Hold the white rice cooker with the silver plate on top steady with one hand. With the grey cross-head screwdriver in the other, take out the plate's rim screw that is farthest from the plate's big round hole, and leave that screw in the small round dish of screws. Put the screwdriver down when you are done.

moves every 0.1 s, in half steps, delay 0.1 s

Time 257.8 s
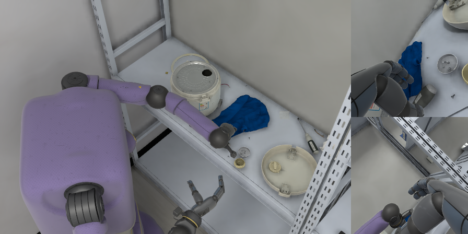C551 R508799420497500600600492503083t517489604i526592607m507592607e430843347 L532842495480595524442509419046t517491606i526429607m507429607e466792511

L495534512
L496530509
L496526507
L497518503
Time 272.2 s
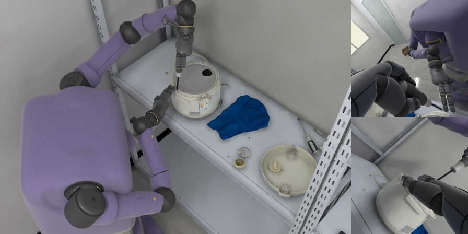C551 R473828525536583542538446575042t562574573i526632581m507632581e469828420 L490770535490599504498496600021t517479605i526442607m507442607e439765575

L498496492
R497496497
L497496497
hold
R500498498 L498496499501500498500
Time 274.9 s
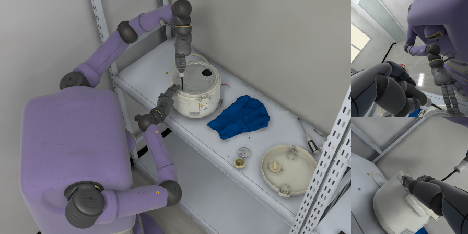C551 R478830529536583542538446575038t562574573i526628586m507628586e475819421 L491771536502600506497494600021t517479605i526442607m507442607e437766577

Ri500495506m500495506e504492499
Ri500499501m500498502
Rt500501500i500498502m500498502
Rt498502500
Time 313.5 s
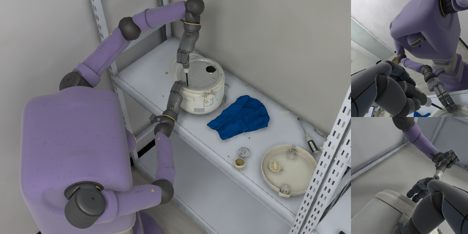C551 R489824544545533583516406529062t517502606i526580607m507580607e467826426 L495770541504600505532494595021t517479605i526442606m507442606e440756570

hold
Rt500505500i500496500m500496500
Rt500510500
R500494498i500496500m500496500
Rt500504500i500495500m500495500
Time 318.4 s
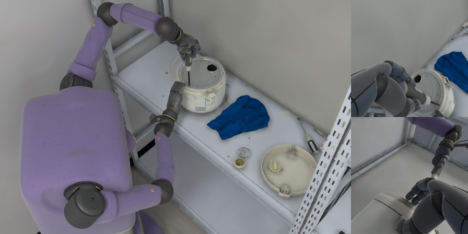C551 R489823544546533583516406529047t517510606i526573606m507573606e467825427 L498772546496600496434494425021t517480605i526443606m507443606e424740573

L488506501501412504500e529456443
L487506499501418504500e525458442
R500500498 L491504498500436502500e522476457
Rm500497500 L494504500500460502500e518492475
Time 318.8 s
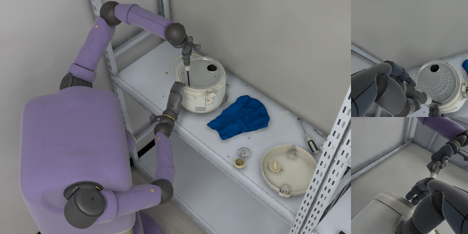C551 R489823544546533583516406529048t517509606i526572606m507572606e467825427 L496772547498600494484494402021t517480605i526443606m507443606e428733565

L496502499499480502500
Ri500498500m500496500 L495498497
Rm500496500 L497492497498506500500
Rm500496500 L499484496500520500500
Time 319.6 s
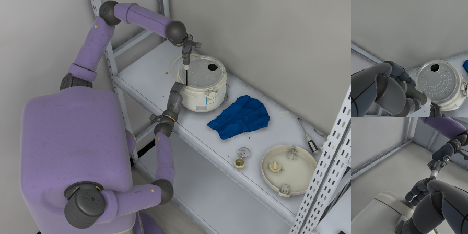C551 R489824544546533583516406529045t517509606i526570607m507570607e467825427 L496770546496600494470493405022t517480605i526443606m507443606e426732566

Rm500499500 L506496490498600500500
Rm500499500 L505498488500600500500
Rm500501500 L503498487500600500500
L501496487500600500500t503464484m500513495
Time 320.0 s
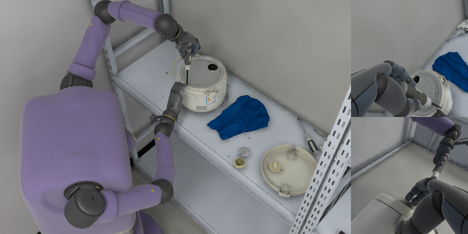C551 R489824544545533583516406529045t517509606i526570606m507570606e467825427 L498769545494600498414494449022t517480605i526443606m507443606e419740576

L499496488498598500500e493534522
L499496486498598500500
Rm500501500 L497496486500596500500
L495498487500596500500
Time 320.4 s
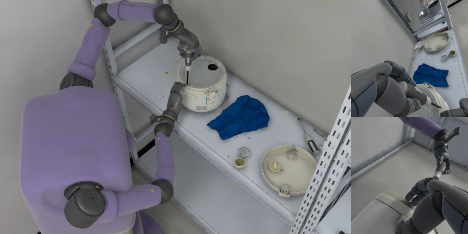C551 R489824544546533583516406529045t517509606i526570606m507570606e467826426 L499769543494600502402494520021t516480605i526443606m507443606e417748582

L493498487500598498500e533522494
Rm500501500 L491496488500600498500e541512484
L489496490500602500500
L488498493500602500500
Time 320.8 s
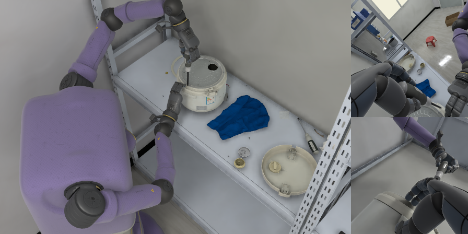C551 R489824544546533583516406529046t517509606i526570606m507570606e467826426 L498769542498600506439494579021t516480605i526443606m507443606e424753581

Rm500501500 L488498495500600500500e556504461
L487496497500596498500e553492456
L489498497500576498500
L493504498500550500500
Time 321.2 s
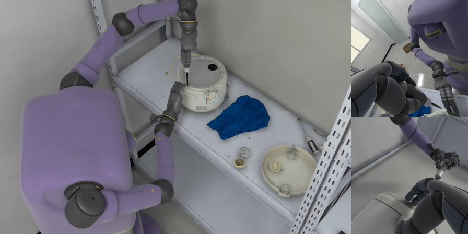C551 R489824544546533583516406529046t517509606i526571606m507571606e467826426 L496769541503600505508494599021t516480605i526443606m507443606e435753574

L495504497500526500500
L497502497
L497500497
hold
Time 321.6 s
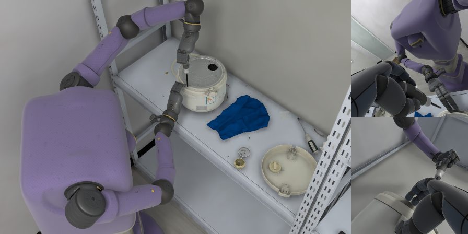C551 R489824544546533583516406529046t517509606i526571606m507571606e467826426 L495770541504600504532495595021t516480605i526443606m507443606e439754571

hold
hold
R497496497t500493499i500507500m500509500
R497494497m500510500
Rt500490500i500510500m500511500
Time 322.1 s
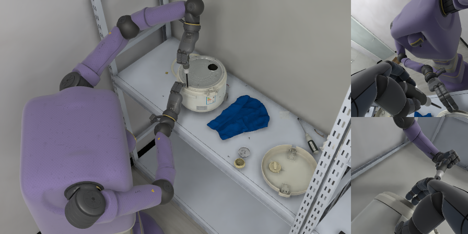C551 R489824544545533583516406529053t517507606i526575607m507575607e467826426 L495771541504600504531495595021t516480605i526443606m507443606e439754571

Rm500506500
Rt500496500i500503500m500503500
hold
R500496498
R502496501
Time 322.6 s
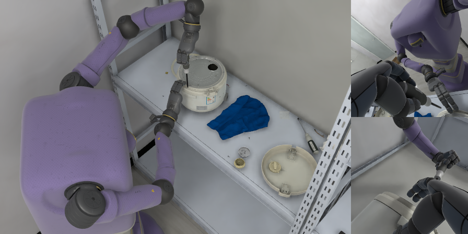C551 R489823544545533583516406529068t517499606i526582607m507582607e468826426 L495771541504600504531494595021t516480605i526443606m507443606e439754571

R505496505
R508496506
R508496506
R506496507
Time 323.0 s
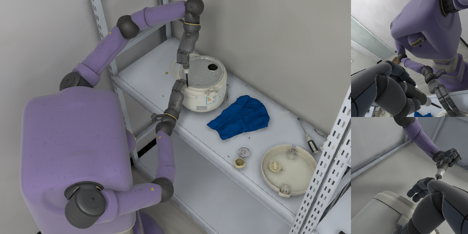C551 R491823546545533583516406529068t517499605i526582607m507582607e467825428 L495771541504600504531494595021t516480605i526443606m507443606e439754571

R505498505
R505498503
hold
hold
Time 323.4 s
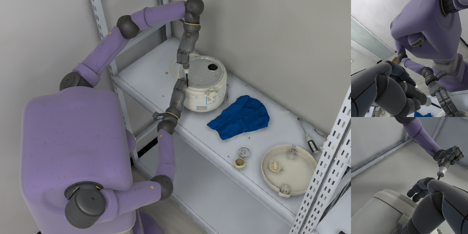C551 R492823547545533583516406529068t517499605i526582607m507582607e467824430 L495771541504600504531495595021t516480605i526443606m507443606e439754571

hold
Rt500511500i500488500m500488500
Rt500507501i500495500m500498500
Rt500504500m500497500
Rt500504500i500498500m500499500
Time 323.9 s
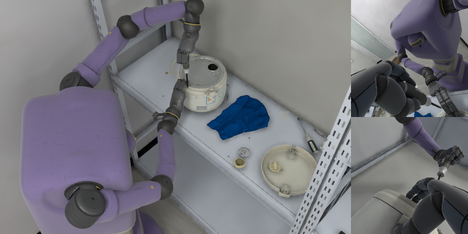C551 R492823547545533583516406529058t517504606i526577607m507577607e467824430 L495771541504600504531494595021t516480605i526443606m507443606e439754571

Rt501514500i500489499m500494500
Rt501525497i500482497m500490499
Rt501529496i500480496m500489499
Rt501529495i500480496
Rt501529495i500480496m500489499
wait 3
L497496497
L497494497
R495494497 L497490497
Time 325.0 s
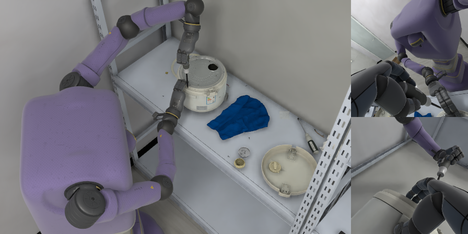C551 R492824547545534583516406529053t517506606i526574607m507574607e467824430 L495771541504600504531495595021t516480605i526443606m507443606e439754571

R495492495 L497488497
R492492492 L495490495502500500500
R489492490 L494492493
R489492488 L492494492
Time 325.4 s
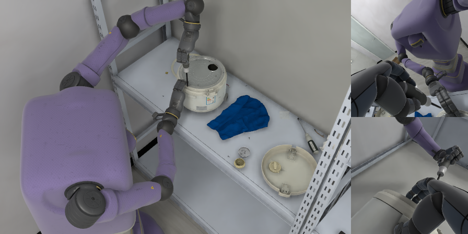C551 R492823547546534582516406529053t517506606i526574607m507574607e467824429 L495769541504600505531494595021t516480605i526443606m507443606e439754570

R486492487 L492494492502500500500
R486492485 L492496492
R486492485 L491498490
R486494487 L492498492
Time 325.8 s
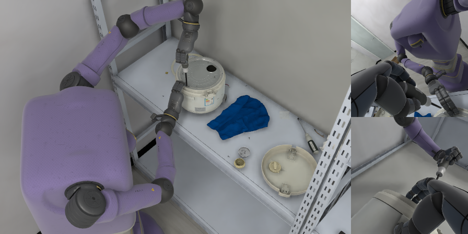C551 R490823545546533582516406529053t517506606i526574607m507574607e467826427 L494769540504600506531493595021t516480605i526443606m507443606e438753571

R486494487 L492496492502500500500
R486494487e504496491 L492496492
R486494485 L491496490502500500500
R486494485 L494498491
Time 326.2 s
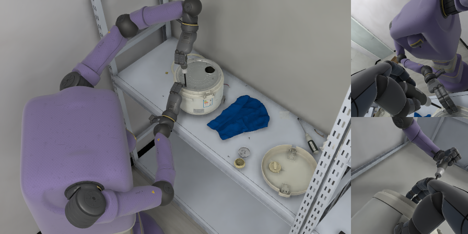C551 R488823543546533582516406529053t517506606i526574607m507574607e468826425 L493769539505600507531492595021t516480605i526443606m507443606e438753571

R486494487 L494498491502500500500
R486494487 L492496492
R486494487 L492496492
R489494490 L492496492502500500500
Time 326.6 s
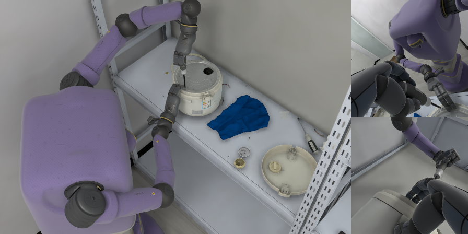C551 R486823541546533583516406529053t517506606i526574607m507574607e468827423 L492769538505600508531491595021t516480605i526443606m507443606e437753572

R492494492 L491496490
L492496492
L494498493502500500500
L494498493
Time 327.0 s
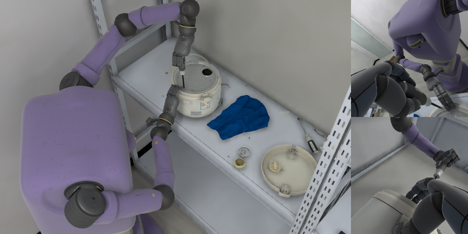C551 R485823540546533583516406529053t517505606i526574607m507574607e468828422 L491769536505600509531490594021t516480605i526443606m507443606e437753572

hold
hold
hold
L499500496
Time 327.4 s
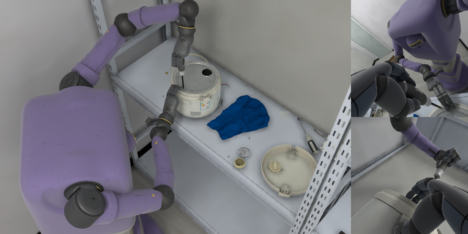C551 R485823540545534582516406529053t517505606i526574607m507574607e468828422 L490769536505599509531490594021t516480605i526443606m507443606e436753572

L499502496
L499504494
L499502494
L499500496
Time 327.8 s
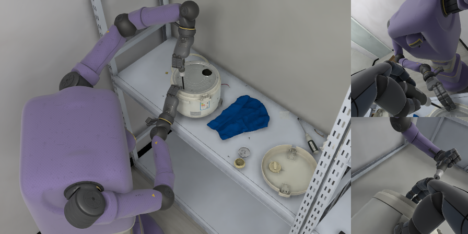C551 R485823540545534582517406529053t517505606i526574607m507574607e468828422 L491770536505599509532490594021t516480605i526443606m507443606e437753572

hold
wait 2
L497498497
L497500497
L497502497
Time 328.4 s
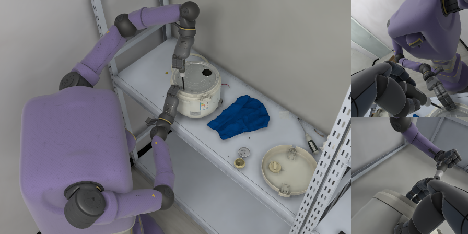C551 R485823540545534582517406529053t517505606i526574607m507574607e468828422 L491771535505599509531490594021t516480605i526443606m507443606e437753572

L497502497
L497502497
hold
hold
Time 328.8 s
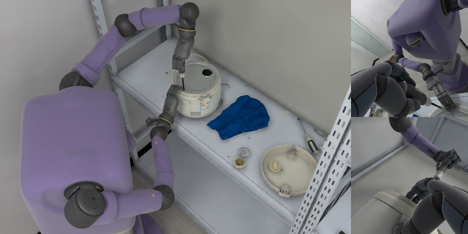C551 R485823540545534582517406530053t517505606i526574607m507574607e468828422 L491772535505599509531490594021t516480605i526443606m507443606e437754573

L498498499500490500500
L500498498500476500500
L503498497500458500500t505463484i500523489m500512496e481496513
L505500497502442500500
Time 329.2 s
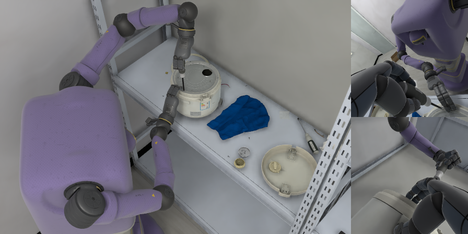C551 R485823540545534582517406529053t517505606i526574607m507574607e468828422 L491772535503599510515490598021t516480605i526443606m507443606e434754575

L505498497502434500500
L506498499500428500500e464492521
L506500500500426500500
L507500502502428500500
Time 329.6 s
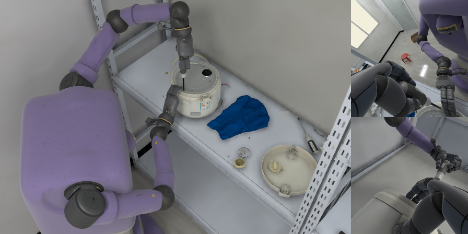C551 R485823540545534582516406529053t517505606i526573607m507573607e468828422 L493772535498599510470490595021t516479605i526443606m507442606e428753578

L507500502502430500500
L505500503502434500500
L500500502500450500500
L500500500500468500500e488488501
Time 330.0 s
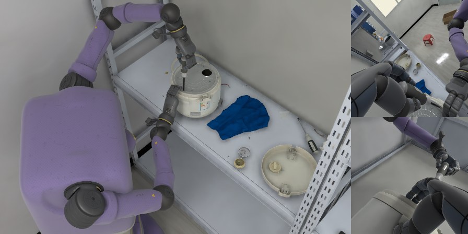C551 R485823540545534583516406529053t517505606i526573607m507573607e468828422 L494772536494600508429490570021t516479605i526443606m507442606e422751581

L500500498500484502500
hold
hold
L498498499502490500500
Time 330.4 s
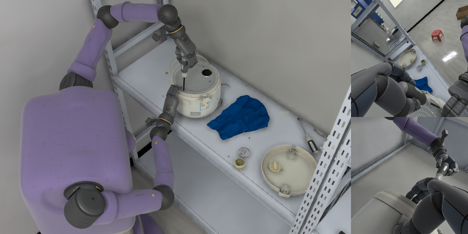C551 R485823540545534583516406529053t517505606i526573607m507573607e468828422 L494772537493600507422490562021t516479605i526443606m507442606e420749582

L498498500502478500500
L499500502502460501500
L499500504500442502500
L500500506500432502500
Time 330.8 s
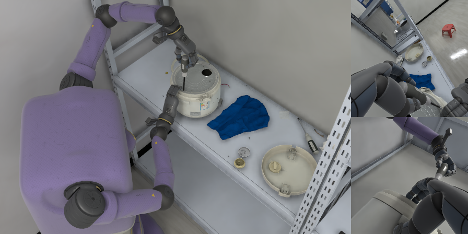C551 R485823540545534583516406529053t517505606i526573607m507573607e468828422 L495772537492600506410490543021t516479605i526443606m507442606e418748582

L500500506502428501500e493474489
L498500507502426501500
L496500507502426501500
L495500505500430502500e507470478
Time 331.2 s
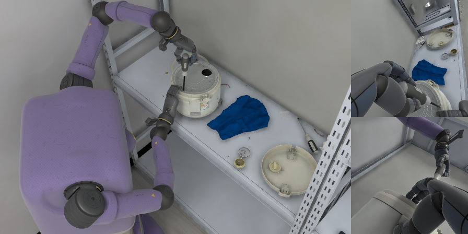C551 R485823540545533583516406529053t517505606i526573607m507573607e468828422 L495772539490600500402490485021t516479605i526443606m507443606e416742579

L495500505500434502500
L495500503500450502500
L496500499500468502500
L495500497500484502500
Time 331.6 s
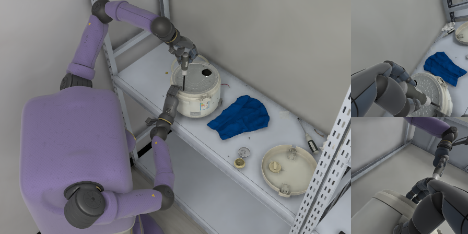C551 R485823540545533583516406529053t517505606i526573607m507573607e468828422 L495772541491600496413490452021t516479605i526443606m507442606e417738576

hold
hold
L495500497500490502500
L494500500500476502500
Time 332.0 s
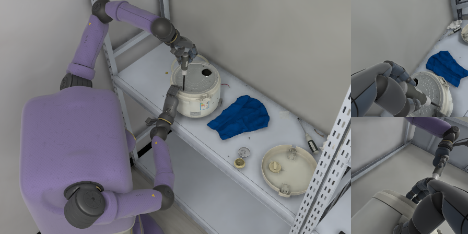C551 R485823540545533583516406529053t517505606i526573607m507573607e468828422 L495772541492600495416490447021t516479605i526443606m507442606e418737575

L494500500500458502500e513480478
L492500500499442502500
L490500500499434502500
L490500500500428502500
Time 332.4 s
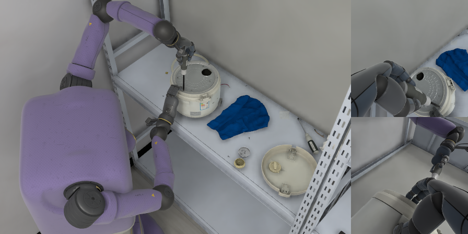C551 R485823540545533583516406529053t517505606i526573607m507573607e468828422 L493772542494599492443490418021t516479605i526443606m507443606e421733570

L489500499500426502500e529478458
L487500499500428502500e527480458
L487500497499430502500e528486462
L489500497499434502500
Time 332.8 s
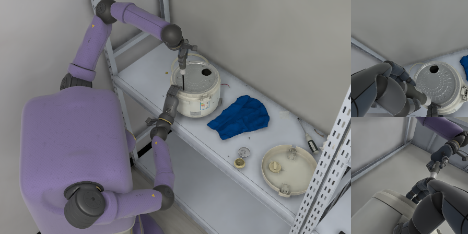C551 R485823540545533583516406529053t517505606i526573607m507573607e468828422 L492772542498599490487490401021t516479605i526443606m507442606e425729564

L490498494499450502500
L494498493500468502500
L497500495500484500500
L497500495498494500500
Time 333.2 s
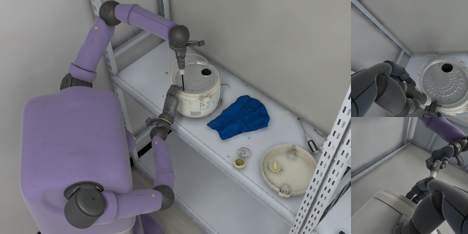C551 R485823540545533583516406529053t517505606i526573607m507573607e468828422 L491772542501599490519490402021t516479605i526443606m507442606e429728559

hold
hold
L499496496
L499492496498504500500
L499488496498516500500
